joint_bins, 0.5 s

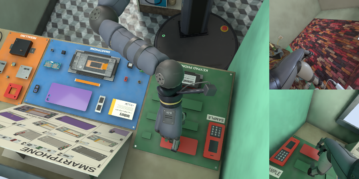R joints 68 37 -60 86 45 -75 65, 683 -205 45, 7 22 -97, 94 -33 -1, 31, tips 16 16 107, 16 79 107, 6 44 74, -10 40 66, -22 39 59. L joints 15 14 8 139 1 -51 85, 537 281 286, 89 -45 5, -41 -84 -36, 96, tips 15 12 123, 21 -106 124, 4 -106 125, -13 -107 122, -28 -104 102. Torso joints 611. Camera 822 -257 804, -36 -10 -93, 5 99 -13

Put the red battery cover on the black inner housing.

123 120 127 103 125 147 118 81 128 128 128 128 128 128 128 128 128 128 128 128 128 128 128 128 128 128 128 128 128 128 255 128 128 128 128 128 128 128 128 128 128 128 128 128 128 128 128
